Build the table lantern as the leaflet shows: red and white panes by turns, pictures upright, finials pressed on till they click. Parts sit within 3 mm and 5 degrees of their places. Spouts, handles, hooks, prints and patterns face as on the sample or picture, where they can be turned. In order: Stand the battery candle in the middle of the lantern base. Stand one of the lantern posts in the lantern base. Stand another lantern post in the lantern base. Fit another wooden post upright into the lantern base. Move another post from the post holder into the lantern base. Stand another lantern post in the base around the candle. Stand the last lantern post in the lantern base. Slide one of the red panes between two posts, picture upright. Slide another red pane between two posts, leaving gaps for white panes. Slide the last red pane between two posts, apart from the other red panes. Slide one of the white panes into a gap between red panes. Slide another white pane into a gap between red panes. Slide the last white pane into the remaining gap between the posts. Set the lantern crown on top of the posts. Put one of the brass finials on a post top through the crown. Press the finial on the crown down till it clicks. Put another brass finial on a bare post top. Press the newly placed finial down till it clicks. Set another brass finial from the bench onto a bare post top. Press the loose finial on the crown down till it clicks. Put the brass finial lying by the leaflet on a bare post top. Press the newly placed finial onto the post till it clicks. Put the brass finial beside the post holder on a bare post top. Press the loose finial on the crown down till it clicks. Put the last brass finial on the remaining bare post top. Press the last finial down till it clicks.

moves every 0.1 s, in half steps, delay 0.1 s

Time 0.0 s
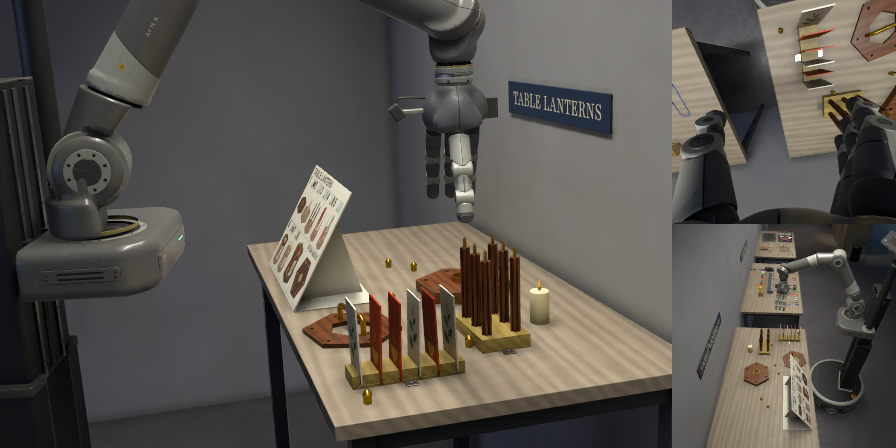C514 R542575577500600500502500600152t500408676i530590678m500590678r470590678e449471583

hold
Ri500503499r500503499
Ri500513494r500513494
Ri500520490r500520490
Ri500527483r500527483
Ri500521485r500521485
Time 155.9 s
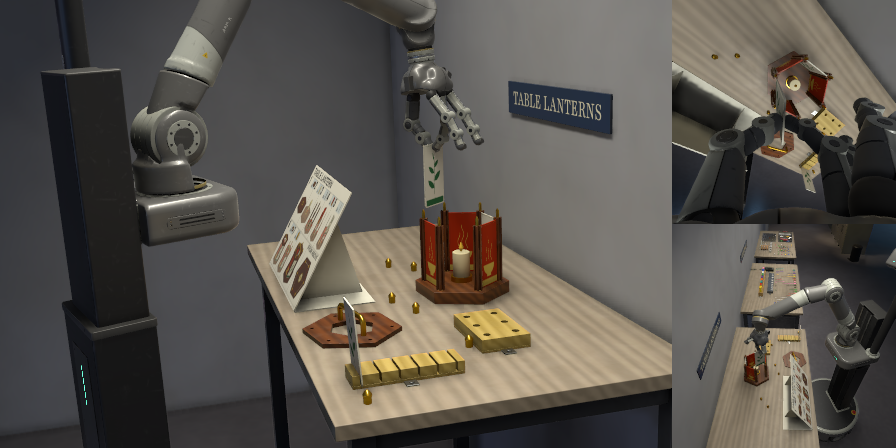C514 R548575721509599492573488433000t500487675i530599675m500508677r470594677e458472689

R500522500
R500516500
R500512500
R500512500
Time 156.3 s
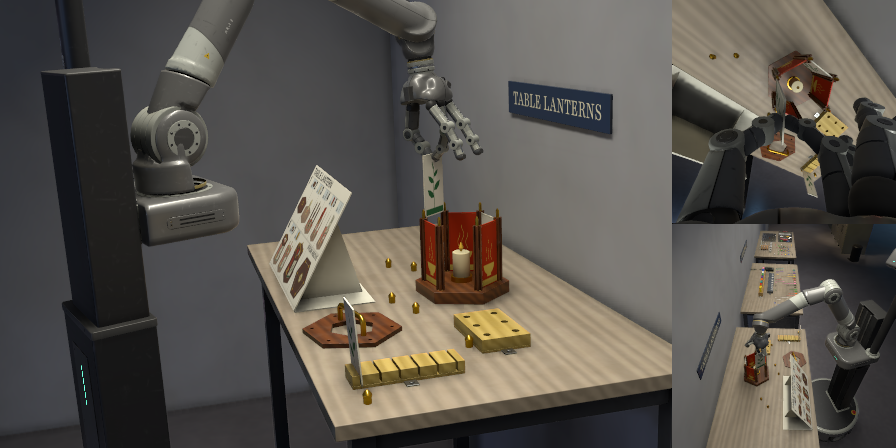C514 R548580721509599492573488433000t500487675i530599675m500508677r470594677e459473690

R500514500
R500510500
hold
hold
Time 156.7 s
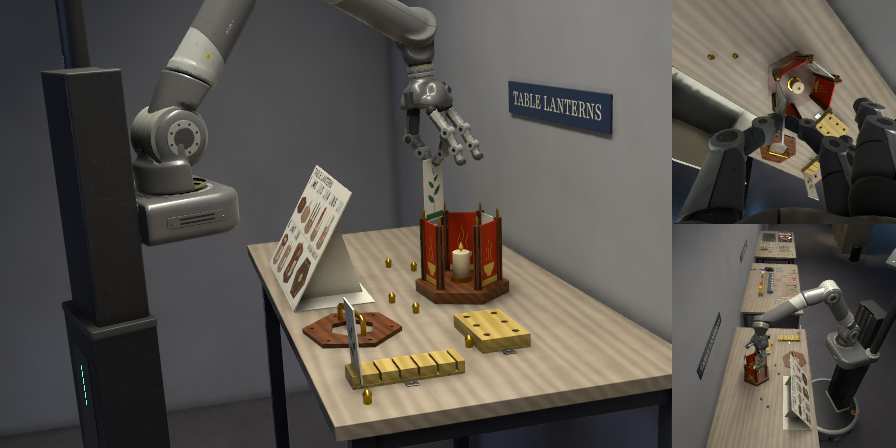C514 R548582721509599492573488433000t500487675i530599675m500508677r470594677e459473690

R499510498
R500524500
R498544501
R500560503499500498500
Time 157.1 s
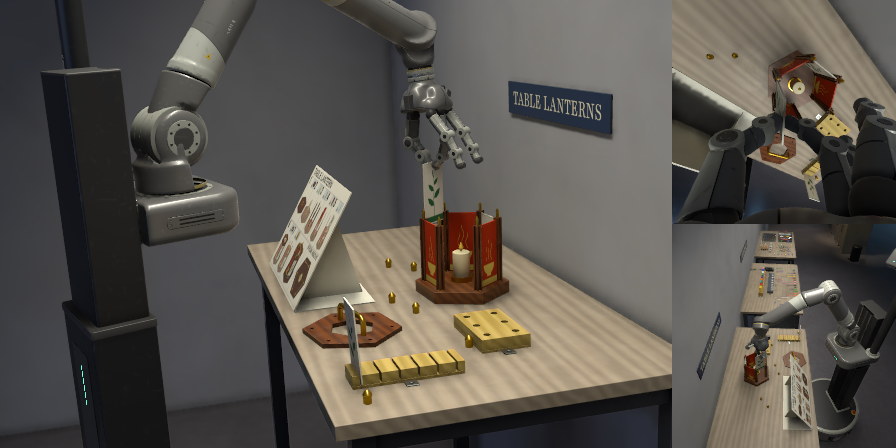C514 R548586721509599492573488433000t500487675i530599675m500508677r470594677e461475691

R498574501
R500580500m500485493
R502578499
R499572498
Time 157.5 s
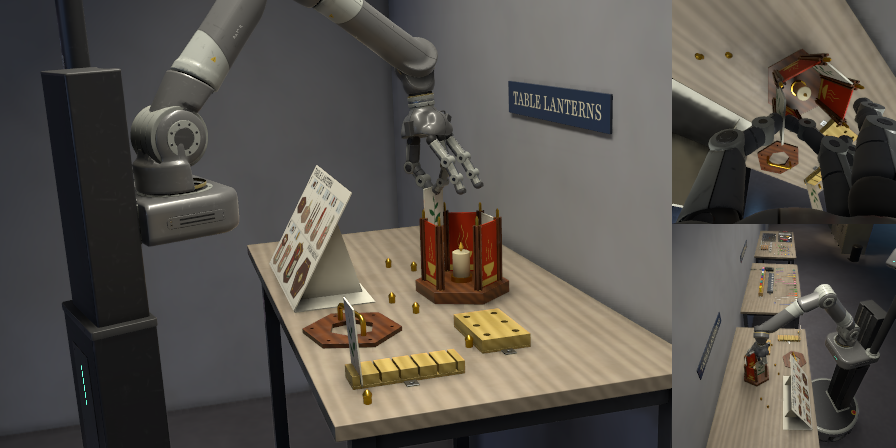C514 R548603721509599492573488433000t500487675i530599675m500508677r470594677e467480695

R499556498
R500538500
R500524500
R500516500
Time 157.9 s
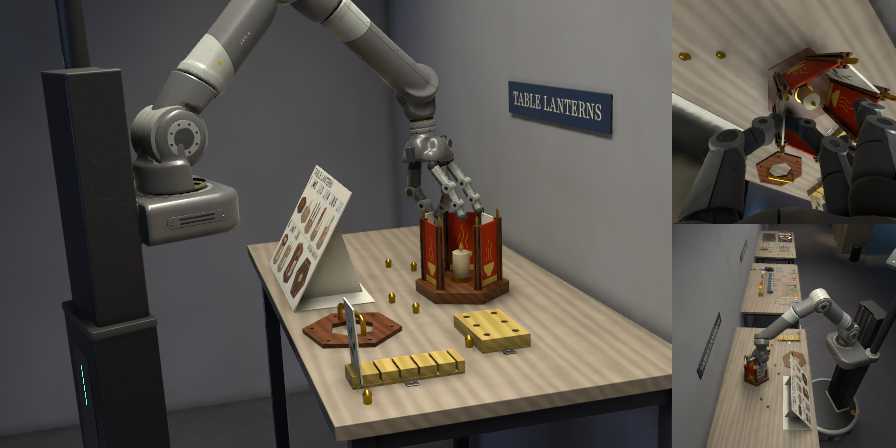C514 R548614721509599492573488433000t500487675i530599675m500508677r470594677e470484698

R499508498
hold
hold
hold
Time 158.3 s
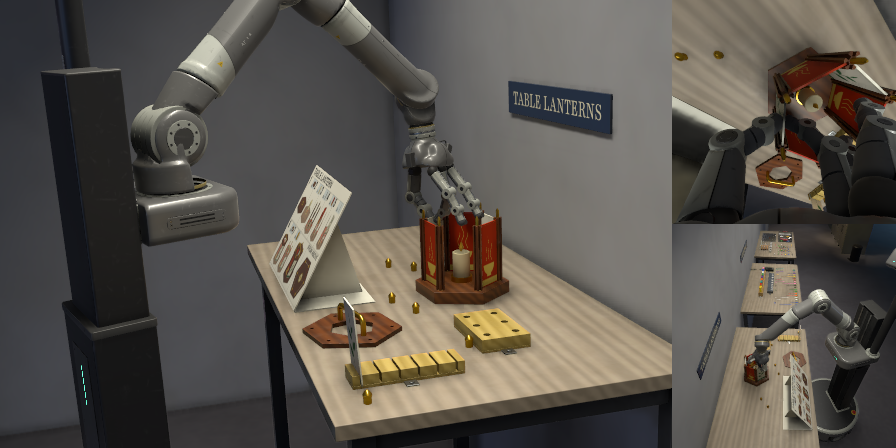C514 R548615721510599492573487433000t500486676i530599675m500509678r470594677e470484698

Rt500506498m500492497
Rt500499500m500499500
Rt500498500m500501500
Rt500497500m500502500
Rt500497500m500504500
Rt500495500i500507496m500507500r500509496
Ri500514491r500517491
Rt500498500i500515491r500517490
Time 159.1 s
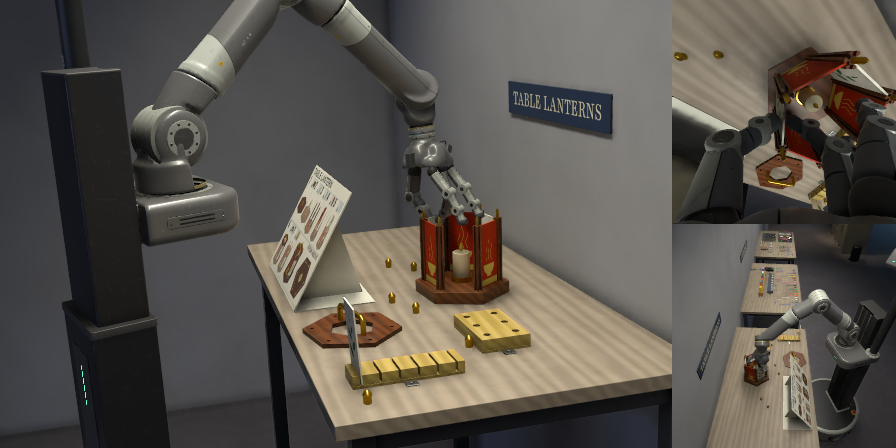C514 R548616721509599492573487433010t500482676i530605672m500515678r470603673e470484698

Ri500514490r500515490
Ri500512490r500513490
R500494500i500509492r500511491
R500484500i500506495
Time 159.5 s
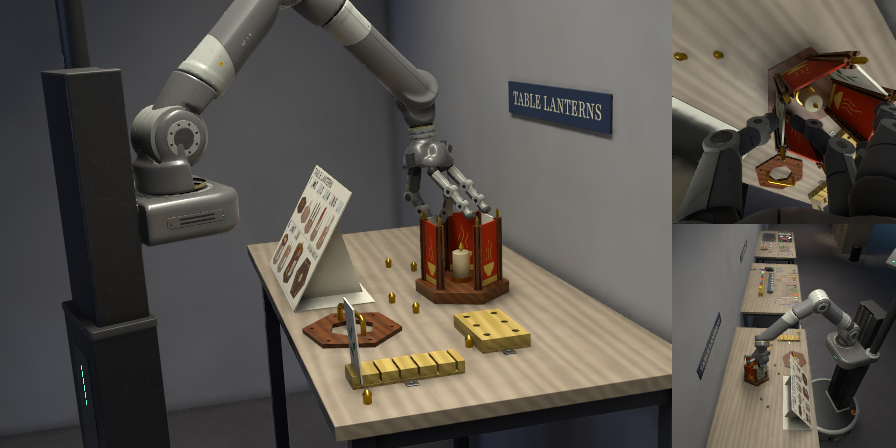C514 R548615721509599492573487433012t500481676i530621660m500517678r470620661e470484698

R500466500r500504496
R499444498i500502499
R494430484498498501500
R486428465498494501500
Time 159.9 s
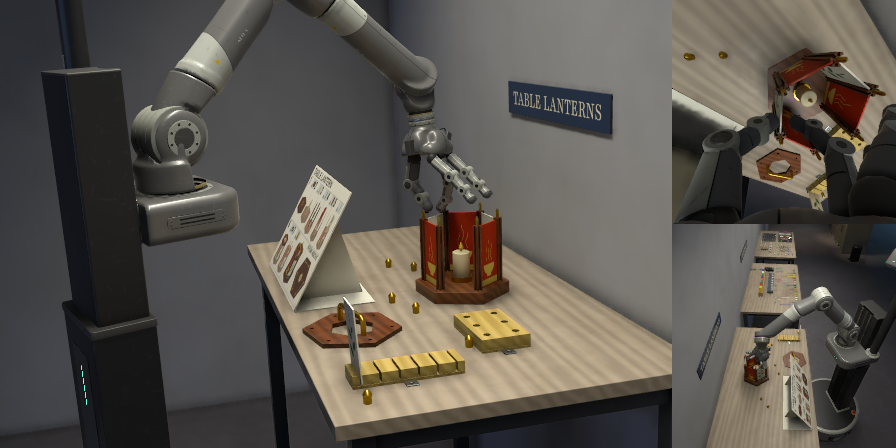C514 R547604720510599492574487434012t500481676i530625657m500517678r470624657e465479695

R477440446500488500500r500501500
R472454427500484500500
R466472414500482503500
R463486408500480503500
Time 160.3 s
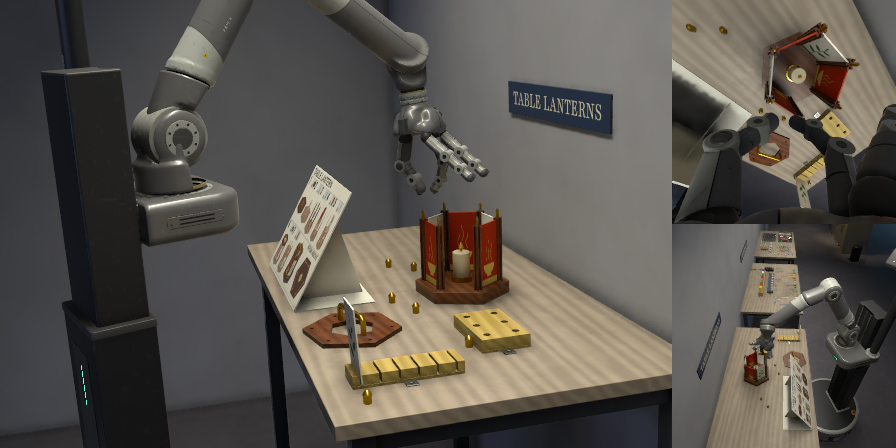C514 R541594705510599493581487443012t500481676i530625657m500517678r470625656e456470684

R462498406498480501500
R462504403500480500500
R462508403500480500500
R461510402498480501500
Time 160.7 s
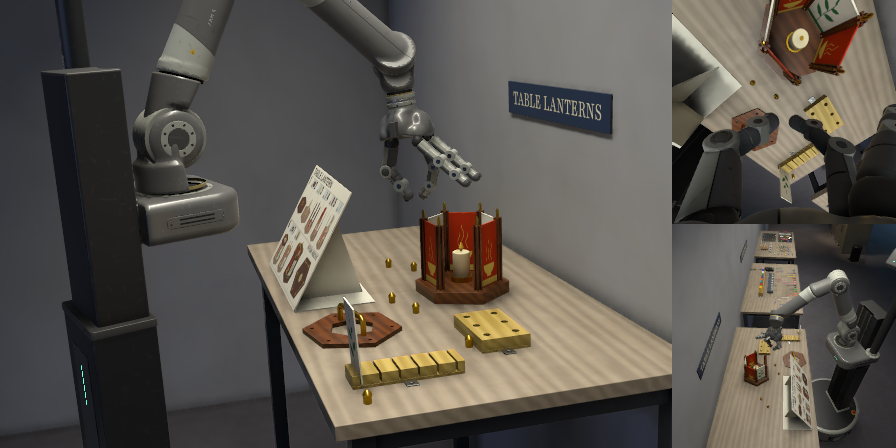C514 R533594684512599495589487456012t500481676i530625657m500517678r470625657e449464673

R461512402498480501500
R461512402498480501500
R461512402498480501500
R461512402498480501500
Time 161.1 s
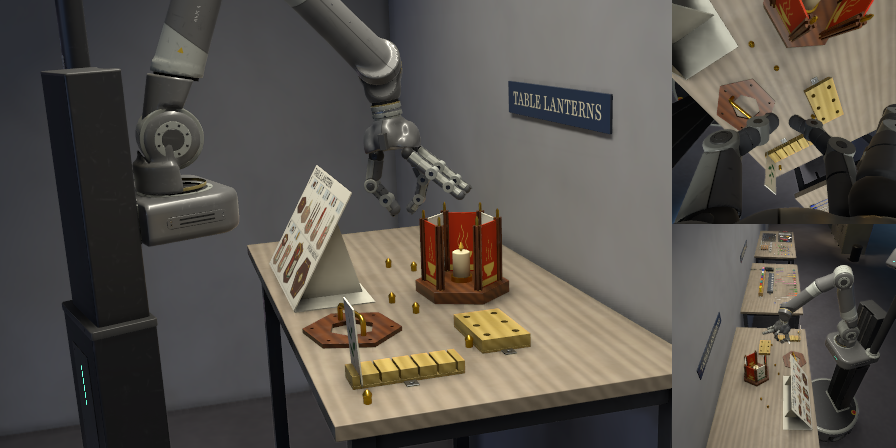C514 R524597662512599496595487471012t500481676i530625657m500517678r470625657e443461664

R462512403500480500500
R461512402500480500500
R461512402498480501500
R461512402498480501500
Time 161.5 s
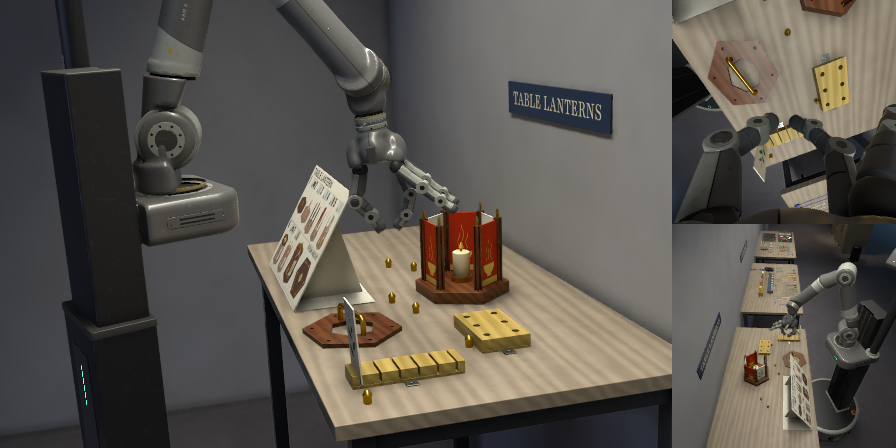C514 R515600641512599499598488486012t500481676i530625657m500517678r470625657e440460658

R461510402498478501500
R461510402498478501500
R461512402500480500500
R461514402500480500500
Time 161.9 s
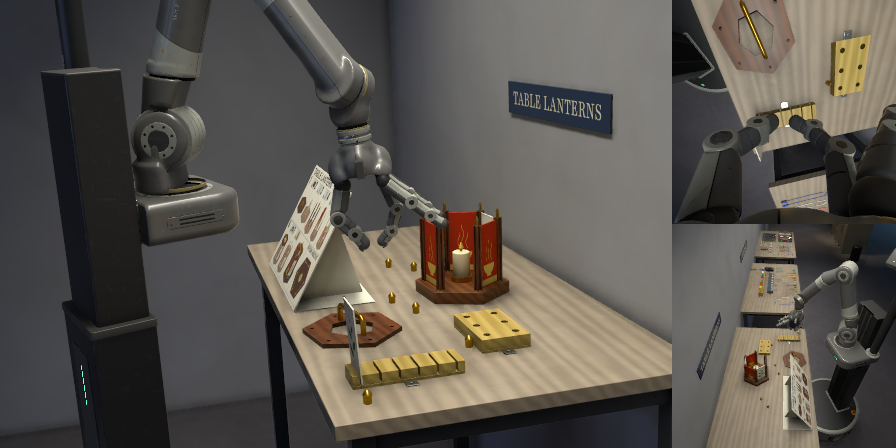C514 R507602619513599501599487502012t500481676i530625657m500517678r470625657e440461651

R462516403498480501500
R464520405497480500500
R468530417497482500500
R474540436498486501500
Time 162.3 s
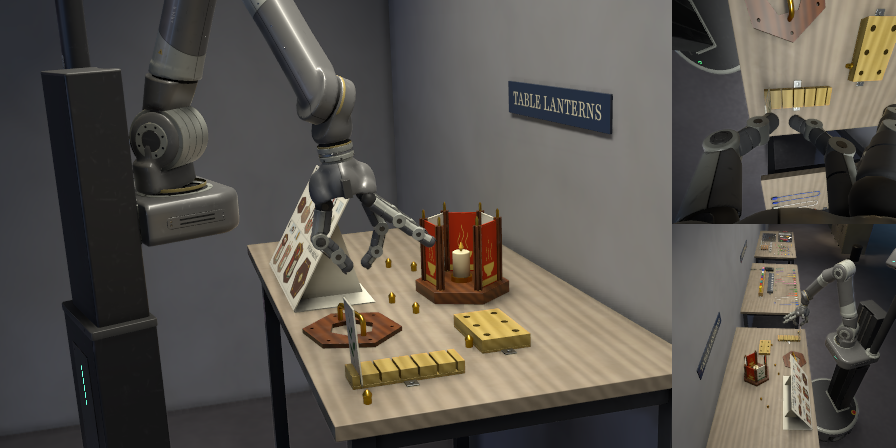C514 R499607599512599502598487517012t500481676i530625657m500517678r470625657e445463642

R485540460500490500500
R494532484
R497520497
hold
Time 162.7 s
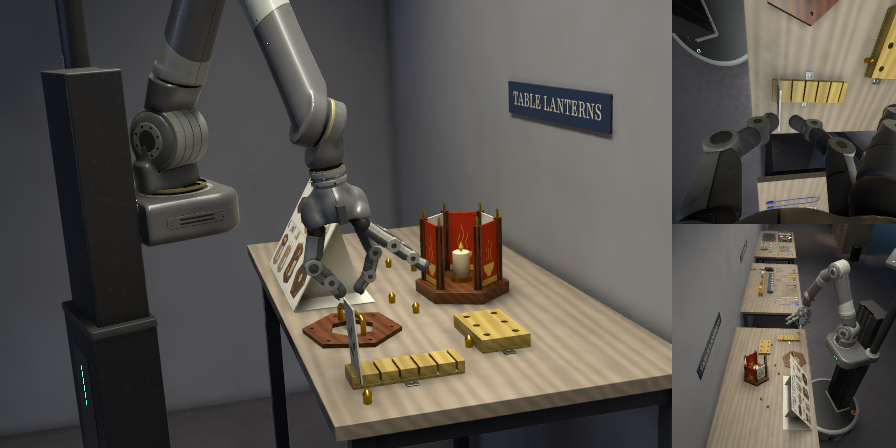C514 R497614593512599503597487521012t500481676i530625657m500517678r470625657e450466636

hold
R500500500
hold
hold
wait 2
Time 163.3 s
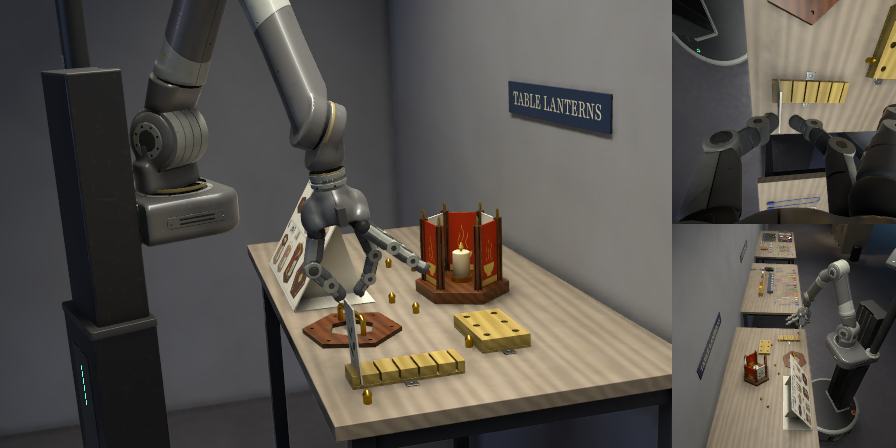C514 R497614593512599503597487521012t500481676i530625657m500517678r470625657e450466636

hold
R497514500
R494528500
R496532501
R500528500
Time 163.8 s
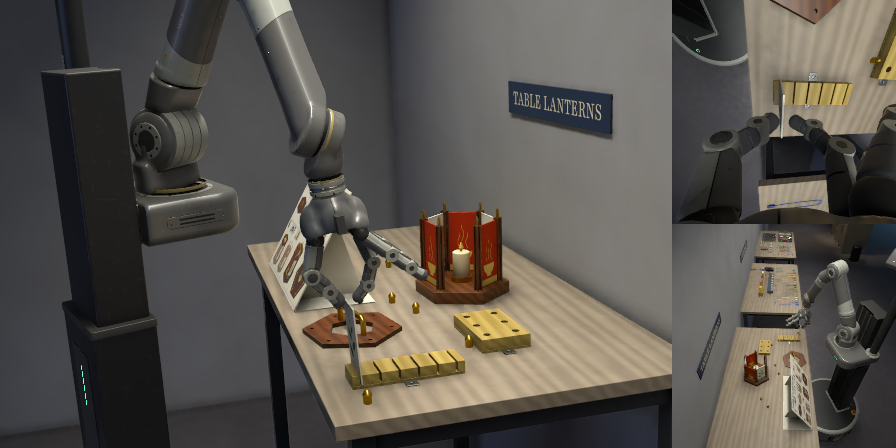C514 R496619593512599503597487521012t500481676i530625657m500517678r470625657e452468633

R500516500
hold
hold
hold
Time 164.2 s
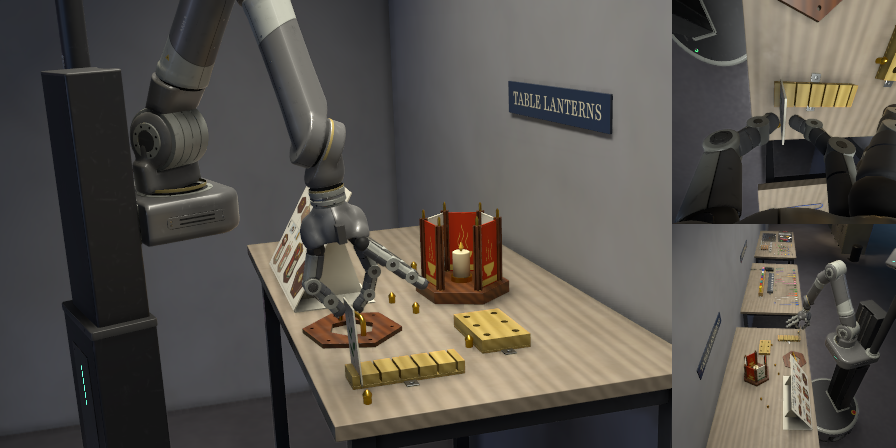C514 R496621593512599503597487521012t500481676i530625657m500517678r470625657e453469632

hold
Rt500504500m500495500
hold
Rt500504500m500495500
Rt500504500m500495500
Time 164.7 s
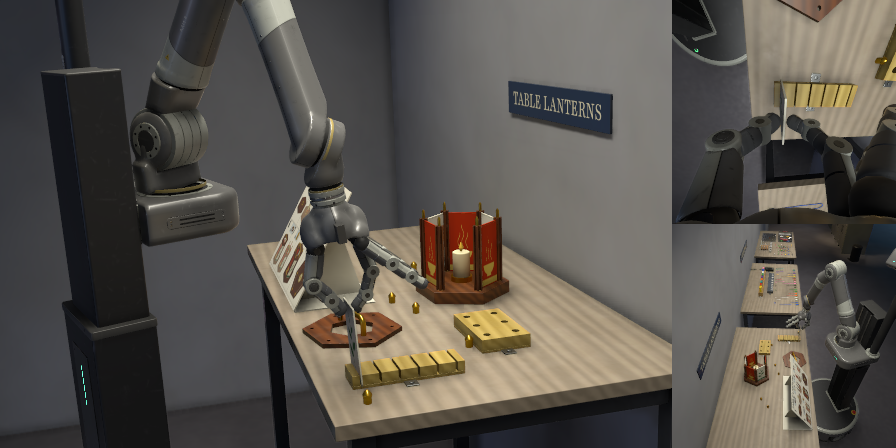C514 R496621593512599503597487521005t500484676i530625657m500512678r470625657e453469632

Rt500504500m500495500
Rt500504500m500495500
R500494500t500499500m500498499
R500484500t500504498i500499501m500492496r500498501
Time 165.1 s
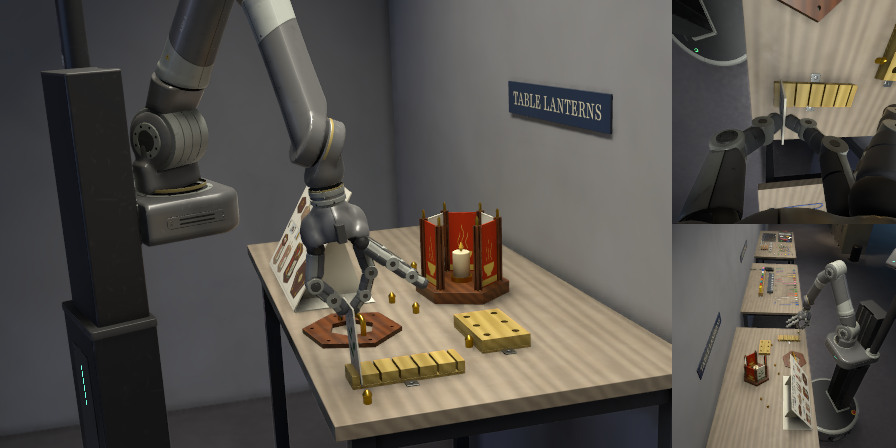C514 R496621593512599503597487521000t500486676i530625657m500510679r470625657e453469632

R500466503t500508496i500495505m500486493r500495505
R501446504498502501500t500512495i500492507m500483492r500493506
R510438518498510501500t500511495i500492507r500492506
R523440536500522500500i500492506r500492506
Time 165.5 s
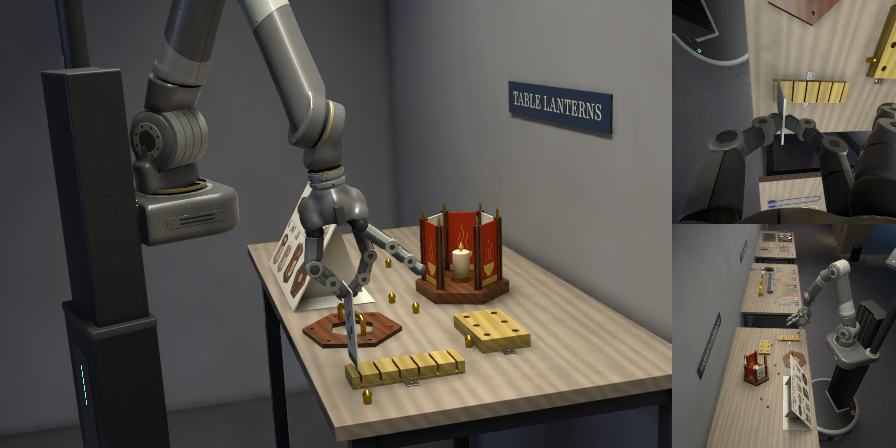C514 R497610595512599502598488518000t500488675i530618663m500508678r470618663e447464640

R530452551500530500500i500492506r500492506
R535462557501534502500i500493505r500492505
R538468560501534502500i500493505r500492505
R538470560500536500500i500496503r500492505
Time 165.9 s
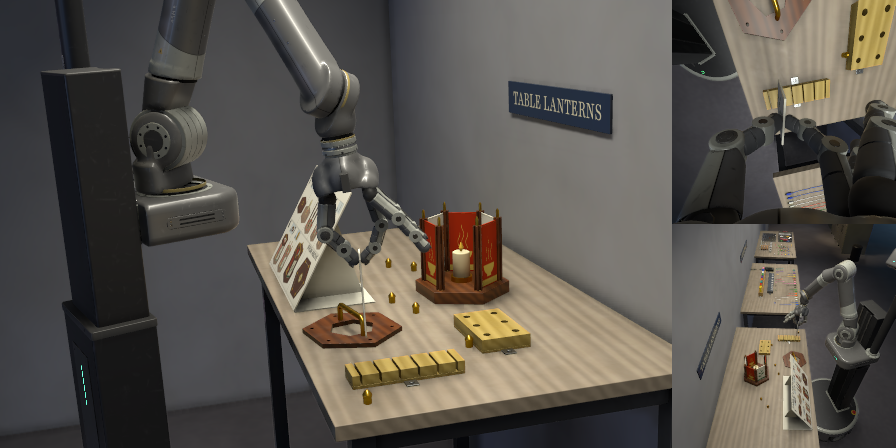C514 R504601607512599499599488493000t500488675i530609670m500508678r470607670e442461649

R538472563500538500500i500498501r500492505
R538472563502536499500
R539472561502536499500
R538472560500536500500
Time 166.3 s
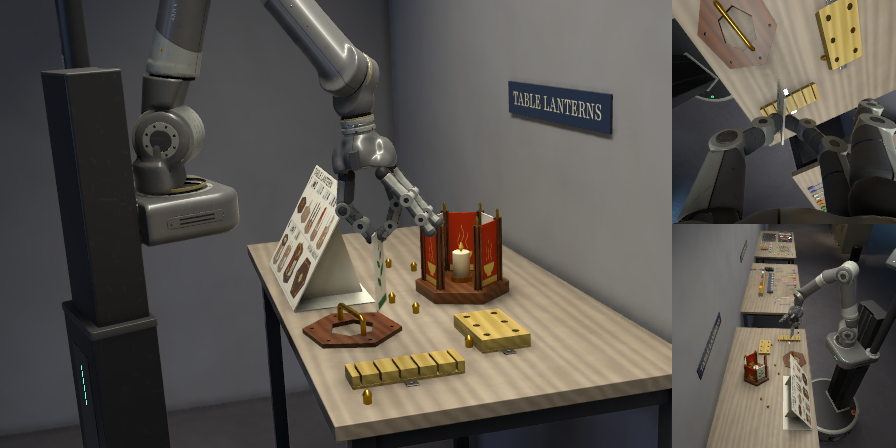C514 R513595620512599496593488466000t500488675i530603674m500508678r470600675e439460655

R538472563500536500500
R538472563502538499500
R538472563503538500500
R539472561503536500500
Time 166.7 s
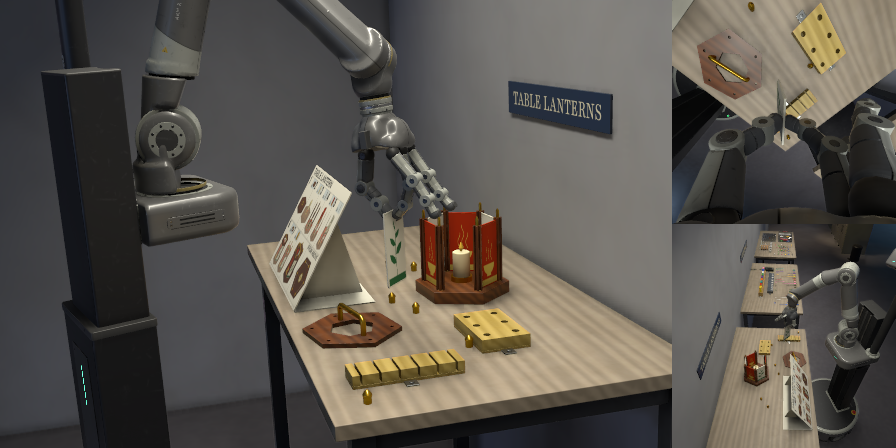C514 R521589634510599493580488441000t500488675i530602674m500508678r470599675e438460659

R539474561500536500500
R536474561500536500500
R536472561500536500500
R538472560502536499500
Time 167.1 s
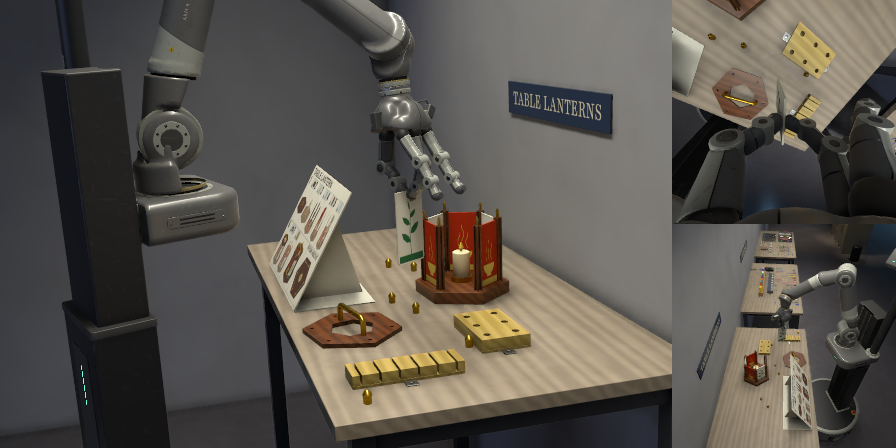C514 R529583647507599490560488421000t500488675i530602674m500508678r470599675e441461663

R539472561502536499500
R538472563500536500500
R538472563500538500500
R539472561500536500500
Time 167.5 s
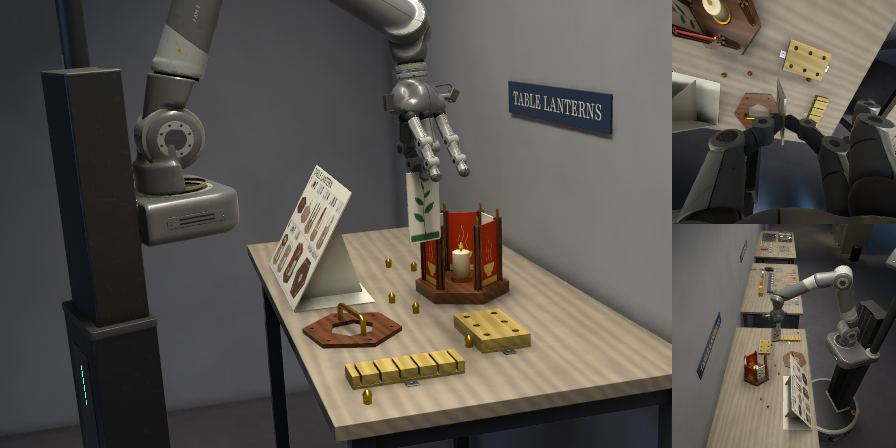C514 R538576661505599488535487407000t500488675i530602674m500508678r470599675e446463669

R539474561502536499500
R538474560502536499500
R538472560500536500500
R539472561501536502500
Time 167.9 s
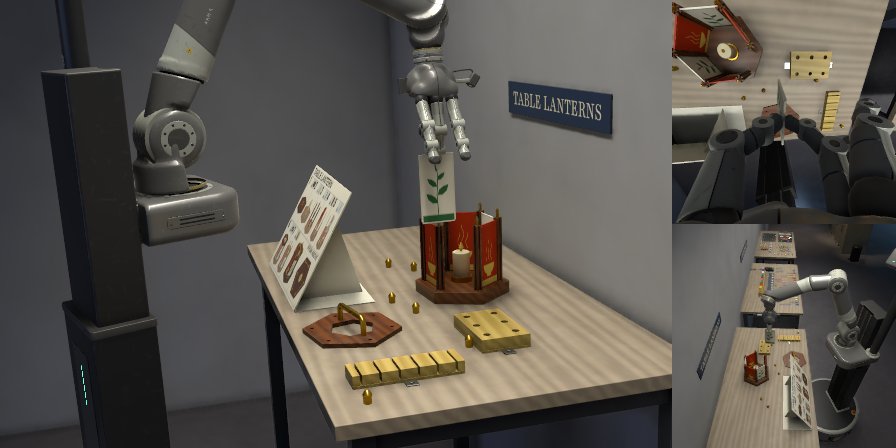C514 R546570674501599488508488401000t500488675i530602674m500508678r470599675e453466675

R538478560502534499500
R534486555502532499500
R528498545500528500500
R523516533500520500500
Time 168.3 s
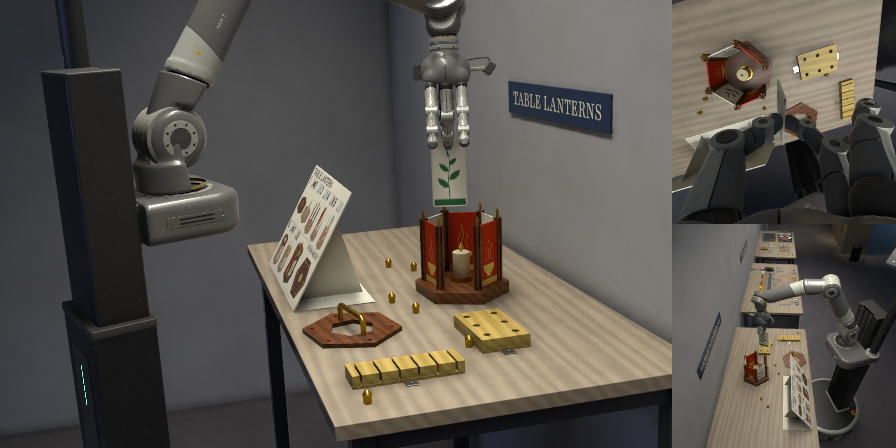C514 R553567687498599488484488402000t500488675i530602674m500508678r470599675e461472682

R514526520502512499500
R504526507
R498518501
R500508500500500500500
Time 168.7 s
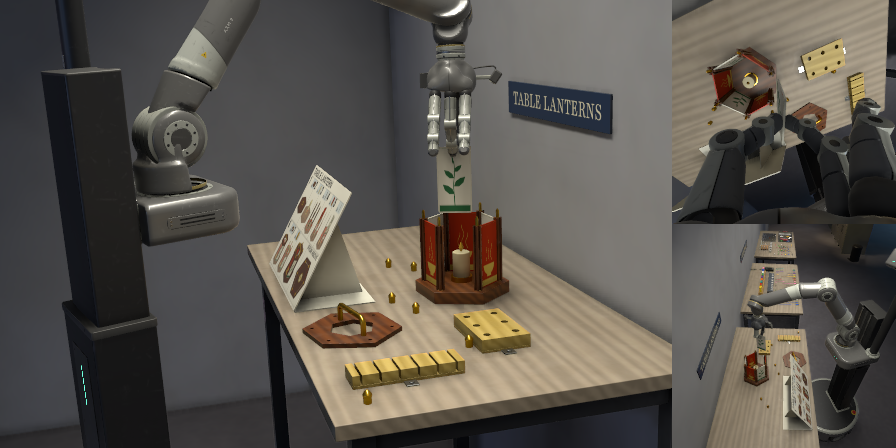C514 R555572689498599489478488403000t500488675i530602674m500508678r470599675e463474685

hold
hold
hold
hold
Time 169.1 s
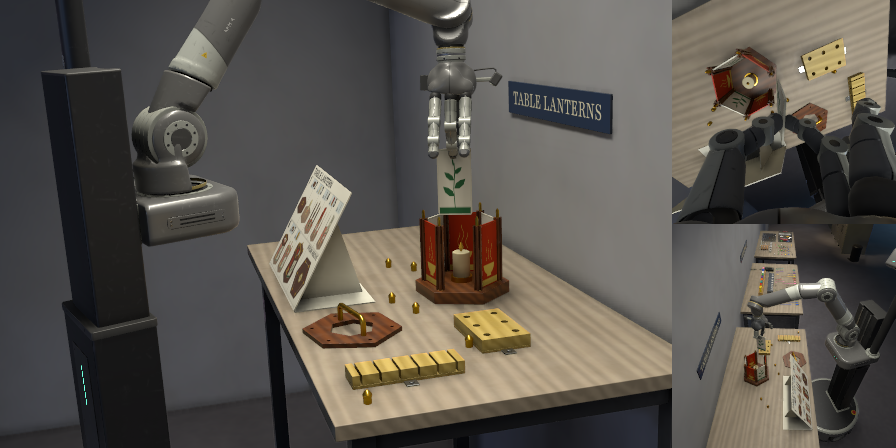C514 R555573689498599488478488403000t500488675i530602674m500508678r470599675e464474685

hold
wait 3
R503502510
R508506519
R508516519
